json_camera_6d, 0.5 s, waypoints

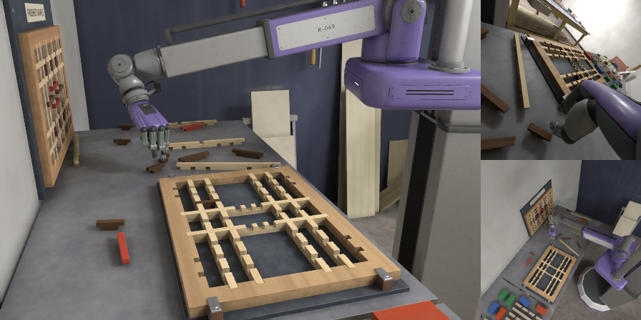R -207 -15 1048, 0 94 33, 70 24 -68, 7, tips 15 29 122, 15 66 123, 6 37 87, -8 32 78, -18 32 70. Base. Camera 1202, 0 -94 -34
{"arm": {"position": [-0.207, -0.015, 1.048], "rotation": [0.717, -0.232, 0.657, 0.697, 0.236, -0.678], "gripper": 0.007, "thumb": [0.015, 0.029, 0.122], "index": [0.015, 0.066, 0.123], "middle": [0.006, 0.037, 0.087], "ring": [-0.008, 0.032, 0.078], "little": [-0.018, 0.032, 0.070]}, "base": [0.000, 0.000, 0.000]}

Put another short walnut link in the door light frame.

{"arm": {"position": [-0.224, -0.007, 1.077], "rotation": [0.671, -0.248, 0.698, 0.741, 0.230, -0.631], "gripper": 0.007, "thumb": [0.015, 0.029, 0.122], "index": [0.015, 0.066, 0.123], "middle": [0.006, 0.036, 0.087], "ring": [-0.008, 0.032, 0.077], "little": [-0.018, 0.031, 0.070]}, "base": [0.000, 0.000, 0.000]}
